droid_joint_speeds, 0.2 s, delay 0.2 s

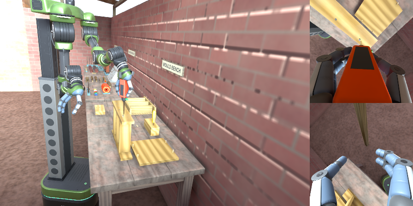R joints 55 -12 139 0 -69 135, 263 -590 358, -14 -59 -80, -92 37 -11, 70, tips 0 -44 146, 12 42 147, -12 43 147. L joints -58 60 46 -17 -69 -154, 512 -398 417, 1 -1 -100, 84 -54 1, 35, tips 0 26 144, 12 -27 145, -12 -27 146. Torso joints 749. Base. Camera 723 -1503 745, -2 95 -31, 100 5 8

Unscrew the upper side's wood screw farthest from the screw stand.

[0.00, 0.00, 0.00, 0.00, 0.00, 0.00, 0.45, 0.000, 0.000, 0.000, 0.000, 0.000, 0.000, 0.000, 0.000, 0.000, 0.00, -0.02, -0.05, -0.01, 0.06, 0.03, 0.84, 0.000, 0.000, 0.000, 0.000, 0.000, 0.000, 0.000, 0.000, 0.000, 0.000, 0.000, 0.000, 0.00]
